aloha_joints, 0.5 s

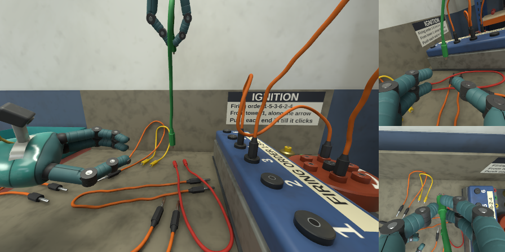R joints 129 34 -80 73 -89 92 -21, 560 7 1212, 47 -7 -88, -7 -100 4, 1, tips 0 -12 144, 12 6 146, -12 7 146. L joints 50 80 -67 121 43 16 91, 437 110 968, 43 -89 -14, -86 -35 -38, 28, tips 0 23 146, 12 -22 147, -12 -22 147. Torso joints 471. Base. Head -4 13. Camera 201 -7 1073, 97 -7 -23, -7 -100 0
[0.877, 1.388, -1.174, 2.115, 0.745, 0.280, 1.596, 0.22, 0.000, 0.023, 0.146, 0.012, -0.022, 0.147, -0.012, -0.022, 0.147, 2.252, 0.601, -1.389, 1.271, -1.548, 1.604, -0.366, 0.01, 0.000, -0.012, 0.144, 0.012, 0.006, 0.146, -0.012, 0.007, 0.146, 0.471, 0.000, 0.000, 0.000, -0.075, 0.234]

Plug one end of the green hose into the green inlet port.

[0.877, 1.388, -1.174, 2.115, 0.745, 0.280, 1.596, 0.22, 0.000, 0.023, 0.146, 0.012, -0.022, 0.147, -0.012, -0.021, 0.147, 2.252, 0.601, -1.388, 1.270, -1.547, 1.605, -0.367, 0.00, 0.000, 0.009, 0.134, 0.012, -0.003, 0.143, -0.012, -0.021, 0.128, 0.471, 0.000, 0.000, 0.000, -0.075, 0.234]
